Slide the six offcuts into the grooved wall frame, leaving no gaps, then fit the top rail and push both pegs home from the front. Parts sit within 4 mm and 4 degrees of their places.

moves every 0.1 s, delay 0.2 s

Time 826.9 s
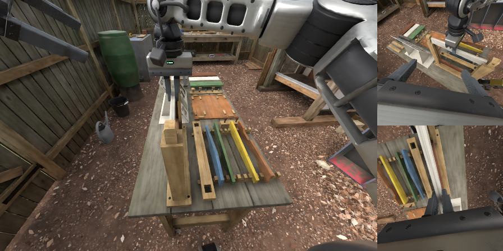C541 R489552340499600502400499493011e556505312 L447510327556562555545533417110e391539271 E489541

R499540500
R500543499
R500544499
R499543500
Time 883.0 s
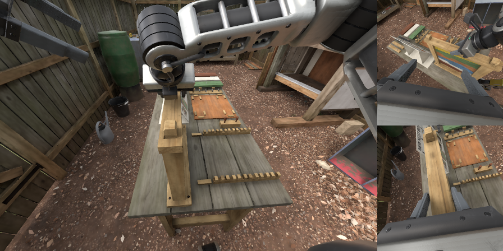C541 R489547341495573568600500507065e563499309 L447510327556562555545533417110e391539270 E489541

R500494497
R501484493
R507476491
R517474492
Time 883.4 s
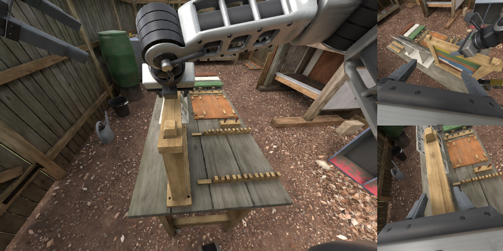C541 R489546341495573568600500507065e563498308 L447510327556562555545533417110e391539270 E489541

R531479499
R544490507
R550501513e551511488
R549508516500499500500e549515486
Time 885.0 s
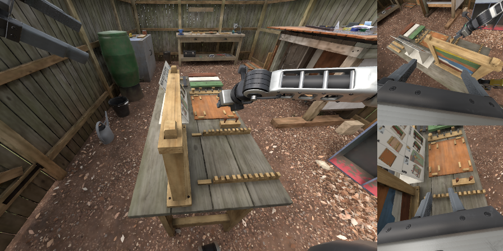C541 R540576369488571569598500517040e607522294 L447510327556562555545533417110e391539270 E489541

R523541528501498500500e497514504
R522541527501497500500
R520536524502497500500
R516529520501498501500
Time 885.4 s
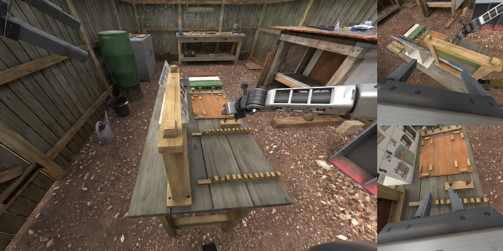C541 R551593381485571569598500521040e607528295 L447510327556562555545533417110e391538270 E489541

R511521515501499501500
R507514510
R504507505
R501502502500500500500
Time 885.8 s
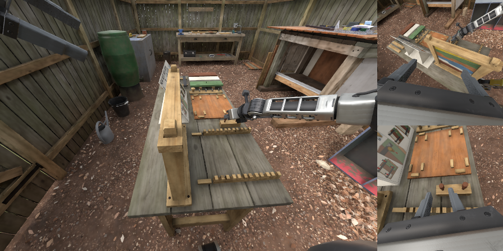C541 R557605388483570570597500524040e605534298 L447509327556562555545533417110e391538271 E489541

hold
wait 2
R499502502
R499505505
R497510509
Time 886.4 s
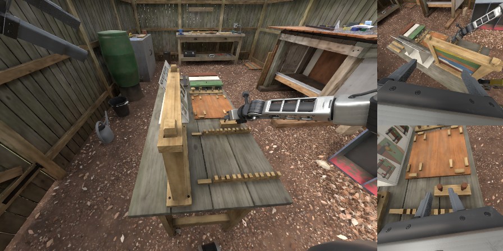C541 R558606389483570570597500524040e604535298 L447509327556562555545533417110e391538271 E489541

R496513513
R496514515e483505512
R496513514e483503511
R497511510
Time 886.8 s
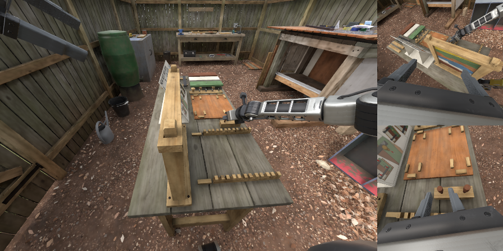C541 R556610393483570570597500524040e600537301 L447509327556562555545533417110e391538271 E489541

R498507507500500500460
R500503503
hold
hold
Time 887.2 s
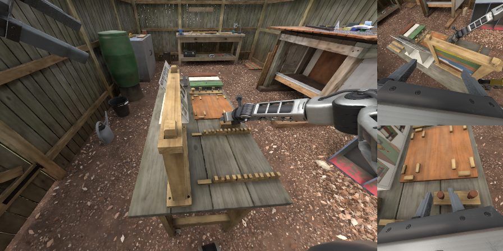C541 R555615397483570570597500524032e594539305 L447510327556562555545533417110e391539270 E489541

R500500500
R500494500
R500485500
R500471500
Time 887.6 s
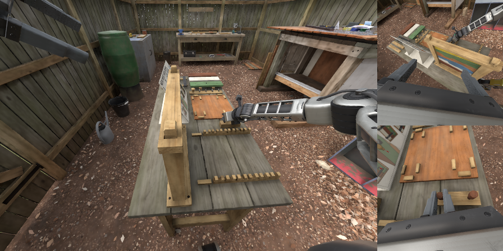C541 R555615398483570570597500524015e594539305 L447510327556562555545533417110e391539270 E489541

R498460500499501502500
R495458499495505506500
R490461497490509510500e499475500
R485466495486512514500e495481503
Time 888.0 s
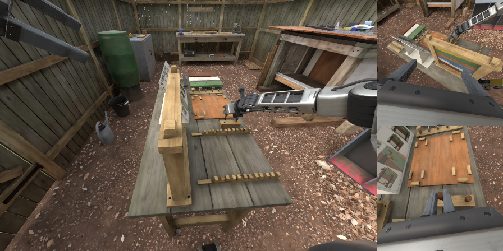C541 R555602397482570569597502523015e597533304 L447510327556562555545533417110e391539270 E489541

R480469494483515517500e493486503
R479470494482516519500
R478469494481517520500
R479470494481517520500
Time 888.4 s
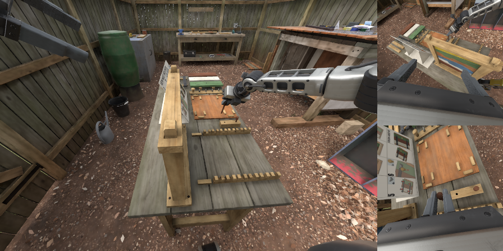C541 R548587395478579557596527500015e596525304 L447510327556562555545533417110e391538270 E489541

R478470494482517520500
R478469494482517519500
R478469494481516519500
R478469495481516520500
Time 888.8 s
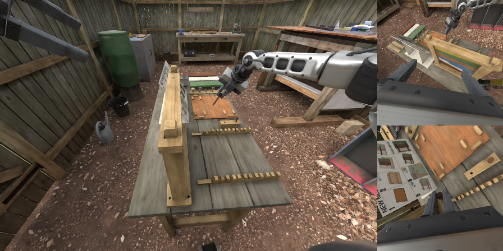C541 R539574393466584541581549467015e592521306 L447510327556562555545533417110e391538270 E489541

R479468495482517520500
R478467495482517519500
R478467495482517519500
R478468496482517519500
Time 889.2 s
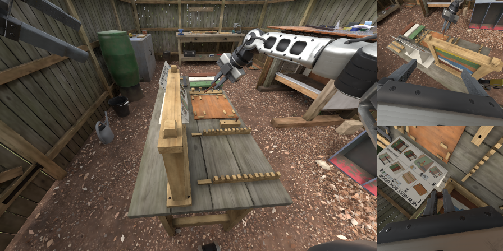C541 R528558390448581527548555432015e585518309 L447510327556562555545533417110e391538270 E489541

R479469496482516519500
R478474496485513516500
R477480497488511513500
R477489498493507508500
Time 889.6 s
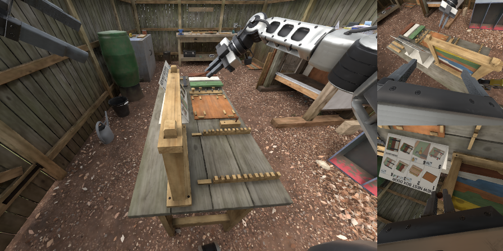C541 R520546389434572522519545413015e583517310 L447510327556562555545533417110e391538270 E489541

R477497498496503504500
R480502498
R484504499
R489503499
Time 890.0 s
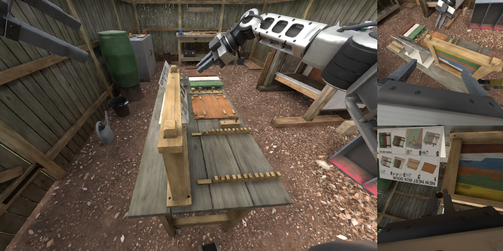C541 R510543388429567521507537407015e580516311 L447510327556562555545533417110e391538270 E489541

R493502500
hold
hold
hold
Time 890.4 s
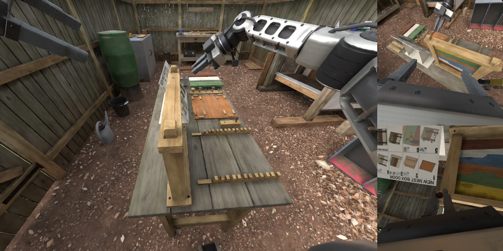C541 R506544387429567521507537407015e577516312 L447510327556562555545533417110e391538270 E489541

R499500500
R498501500
R497502500500501501500
R496502500
R495502500
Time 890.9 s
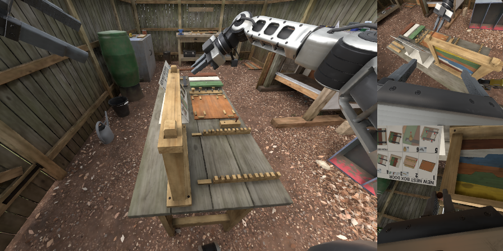C541 R505544387429567521507537407015e577516312 L447510327556562555545533417110e391538270 E489541

R494501499500500501500
R494501499
R493500500
R490500500
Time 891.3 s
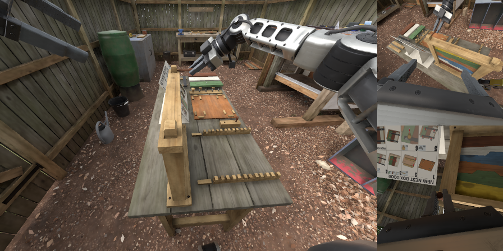C541 R503545387428566522506537407015e577517312 L447510327556562555545533417110e391538270 E489541

R488500499
R487500499
R487500499
R488500499
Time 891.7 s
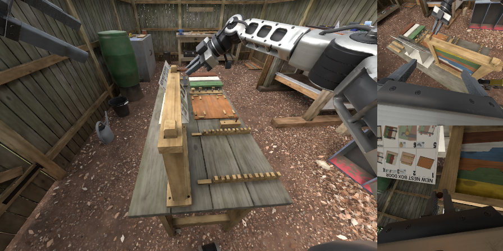C541 R499545387428566522506537407015e575517313 L447510327556562555545533417110e391538270 E489541

R489501499
R491501500
R495501500
R497501500
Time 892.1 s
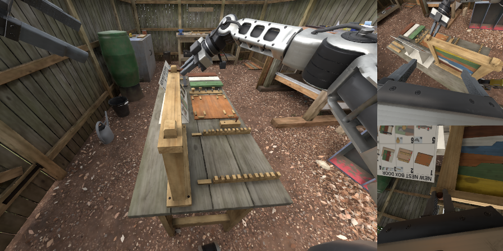C541 R494545387428566522506537407015e571517313 L447510327556562555545533417110e391538270 E489541

hold
hold
R499500500
hold
hold
hold
R500500500
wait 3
R500500500500500500525
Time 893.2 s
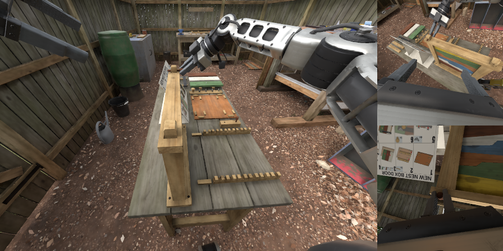C541 R493545387428566522506537407015e571517314 L447510327556562555545533417110e391538270 E489541

hold
hold
hold
hold
R505499500
